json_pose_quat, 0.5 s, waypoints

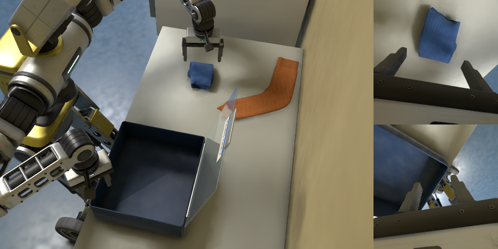R 290 -299 994, 0 0 -100, -71 -71 0, 58. L 428 299 933, 0 3 -100, -97 -24 -1, 110. Base. Camera 654 -687 1953, -16 55 -82, 96 28 0
{"right": {"position": [0.290, -0.299, 0.994], "rotation": [0.002, -0.924, 0.383, 0.000], "gripper": 0.058}, "left": {"position": [0.428, 0.299, 0.933], "rotation": [0.010, -0.787, 0.617, 0.007], "gripper": 0.110}, "base": [0.000, 0.000, 0.000]}

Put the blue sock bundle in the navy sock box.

{"left": {"position": [0.428, 0.301, 0.924], "rotation": [0.002, -0.767, 0.642, 0.000]}}
